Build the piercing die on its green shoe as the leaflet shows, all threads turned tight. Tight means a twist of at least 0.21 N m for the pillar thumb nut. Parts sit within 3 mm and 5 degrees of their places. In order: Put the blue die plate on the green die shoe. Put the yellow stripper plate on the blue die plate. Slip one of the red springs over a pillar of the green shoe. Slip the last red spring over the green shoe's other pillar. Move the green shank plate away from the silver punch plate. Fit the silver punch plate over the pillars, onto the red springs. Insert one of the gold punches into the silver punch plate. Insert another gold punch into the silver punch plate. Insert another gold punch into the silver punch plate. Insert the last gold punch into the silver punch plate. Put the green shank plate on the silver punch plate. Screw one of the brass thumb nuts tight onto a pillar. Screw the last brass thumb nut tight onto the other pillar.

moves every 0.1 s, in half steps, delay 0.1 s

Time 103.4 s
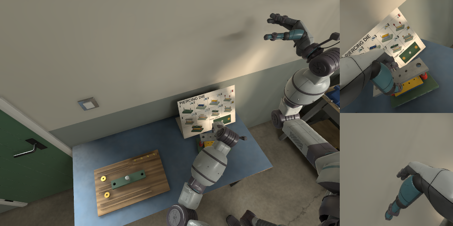C557 R601601429409500541541495591119t521486652i530630654m506630655e660717388 L565750375500600499510499400044t521474653i534411655m510410655e505736261

hold
hold
hold
hold
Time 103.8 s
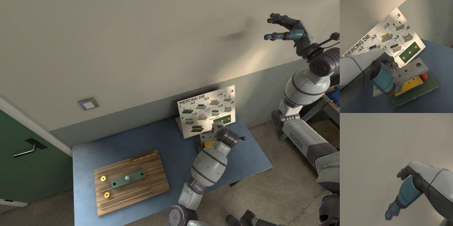C557 R602602430409500541541495591119t521486652i530630654m506630655e660717388 L565750375500600499510499400044t521474653i534411655m510410655e506736261

L499492498t504464489i497519495
hold
hold
L502492499
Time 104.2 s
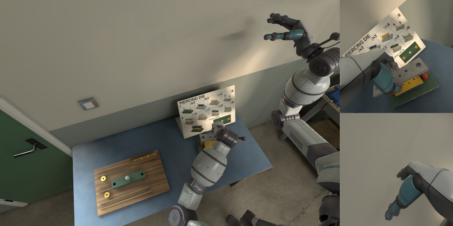C557 R602601429409500541541495591119t521486652i530630654m506630655e660717388 L565750375500600499510499400044t521474653i533411655m510410655e505736261

hold
hold
L500492498
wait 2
L500494500
L500500498
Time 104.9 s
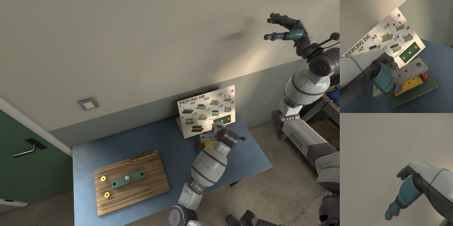C557 R602602429409500541541495591119t521486652i530630654m506630655e660717388 L565750375500600499510499400044t521474653i533411655m510410655e505736261

L500504498500498500500
L500506498
L500504500
L500504500
